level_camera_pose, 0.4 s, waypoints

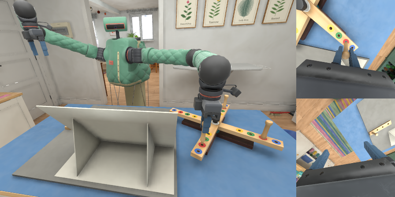R -619 54 804, 0 100 0, 87 0 -49, 110. L 192 305 399, 0 100 0, -15 0 -99, 20. Base. Camera 449, -2 41 91, 100 4 0
R345513451500600500587500451110 L548576350500600500485500401020 B500500500

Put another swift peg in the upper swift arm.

L548579350500600500485500401011
